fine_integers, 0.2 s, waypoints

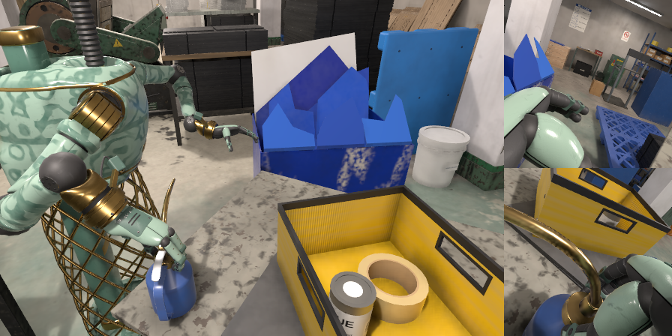R 195 -456 866, 14 19 -97, 81 -59 0, 32, tips 13 17 104, 17 61 105, 3 62 105. L 421 65 807, 38 -86 -34, -92 -37 -10, 81, tips 13 10 103, 18 -88 104, 3 -89 105. Camera 261 -860 1245, 17 85 -49, 98 -21 -2
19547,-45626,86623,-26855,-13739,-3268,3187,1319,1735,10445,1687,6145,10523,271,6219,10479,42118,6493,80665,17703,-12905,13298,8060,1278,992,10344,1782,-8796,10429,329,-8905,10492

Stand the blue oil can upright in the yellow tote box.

19539,-45670,86731,-26759,-13835,-3394,1788,1518,4534,9438,1713,3994,9826,413,5233,10187,42137,6456,80660,17697,-12920,13267,8060,1298,998,10343,1784,-8800,10427,336,-8910,10486
